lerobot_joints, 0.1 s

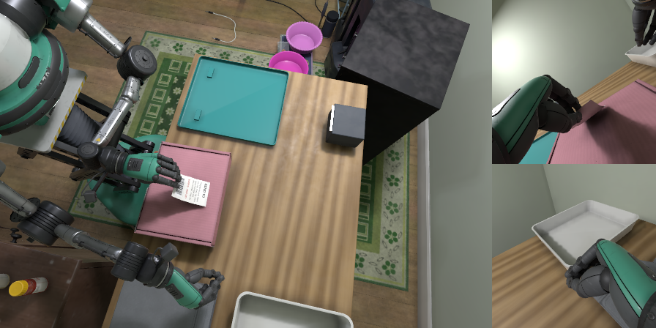R joints 25 21 6 97 11 -65 66, 631 -363 979, 57 38 -73, 56 -83 1, 0, tips 14 40 124, 22 49 125, 4 50 125, -12 51 122, -27 53 109. L joints 48 -1 -84 98 -35 -96 80, 450 -150 974, 65 3 -76, -76 -2 -65, 0, tips 15 -41 124, 21 -53 125, 4 -52 124, -12 -48 121, -27 -51 109. Torso joints 297. Base. Camera 676 -298 1703, -5 32 -95, 98 21 2
{"right_j1.pos": 24.5, "right_j2.pos": 20.7, "right_j3.pos": 6.2, "right_j4.pos": 97.0, "right_j5.pos": 10.5, "right_j6.pos": -65.2, "right_j7.pos": 66.5, "right_grip.pos": 0, "right_thumb_x.pos": 13.6, "right_thumb_y.pos": 39.7, "right_thumb_z.pos": 123.8, "right_index_x.pos": 21.5, "right_index_y.pos": 48.7, "right_index_z.pos": 125.1, "right_middle_x.pos": 4.4, "right_middle_y.pos": 49.7, "right_middle_z.pos": 125.0, "right_ring_x.pos": -12.4, "right_ring_y.pos": 51.1, "right_ring_z.pos": 121.6, "right_little_x.pos": -27.2, "right_little_y.pos": 52.8, "right_little_z.pos": 109.4, "left_j1.pos": 47.7, "left_j2.pos": -1.5, "left_j3.pos": -83.7, "left_j4.pos": 97.9, "left_j5.pos": -34.7, "left_j6.pos": -96.1, "left_j7.pos": 79.5, "left_grip.pos": 0, "left_thumb_x.pos": 15.2, "left_thumb_y.pos": -40.9, "left_thumb_z.pos": 123.8, "left_index_x.pos": 21.2, "left_index_y.pos": -53.3, "left_index_z.pos": 124.8, "left_middle_x.pos": 3.9, "left_middle_y.pos": -51.6, "left_middle_z.pos": 123.9, "left_ring_x.pos": -12.3, "left_ring_y.pos": -47.7, "left_ring_z.pos": 121.3, "left_little_x.pos": -27.1, "left_little_y.pos": -50.9, "left_little_z.pos": 109.3, "t1.pos": 296.6, "forward.pos": 0.0, "left.pos": 0.0, "turn_left.pos": 0.0}

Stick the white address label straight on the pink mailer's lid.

{"right_j1.pos": 20.8, "right_j2.pos": 23.2, "right_j3.pos": 7.3, "right_j4.pos": 101.3, "right_j5.pos": 21.3, "right_j6.pos": -65.3, "right_j7.pos": 58.6, "right_grip.pos": 0, "right_thumb_x.pos": 14.8, "right_thumb_y.pos": 43.7, "right_thumb_z.pos": 122.4, "right_index_x.pos": 21.5, "right_index_y.pos": 50.8, "right_index_z.pos": 125.0, "right_middle_x.pos": 4.4, "right_middle_y.pos": 49.3, "right_middle_z.pos": 124.9, "right_ring_x.pos": -12.4, "right_ring_y.pos": 51.8, "right_ring_z.pos": 121.6, "right_little_x.pos": -27.2, "right_little_y.pos": 53.6, "right_little_z.pos": 109.4, "left_j1.pos": 47.1, "left_j2.pos": -1.6, "left_j3.pos": -84.2, "left_j4.pos": 97.5, "left_j5.pos": -35.2, "left_j6.pos": -96.1, "left_j7.pos": 80.0, "left_grip.pos": 0, "left_thumb_x.pos": 15.2, "left_thumb_y.pos": -47.7, "left_thumb_z.pos": 121.7, "left_index_x.pos": 20.3, "left_index_y.pos": -47.4, "left_index_z.pos": 122.4, "left_middle_x.pos": 4.3, "left_middle_y.pos": -47.5, "left_middle_z.pos": 121.7, "left_ring_x.pos": -12.3, "left_ring_y.pos": -47.6, "left_ring_z.pos": 121.3, "left_little_x.pos": -27.0, "left_little_y.pos": -50.9, "left_little_z.pos": 109.4, "t1.pos": 296.6, "forward.pos": 0.0, "left.pos": 0.1, "turn_left.pos": 0.0}
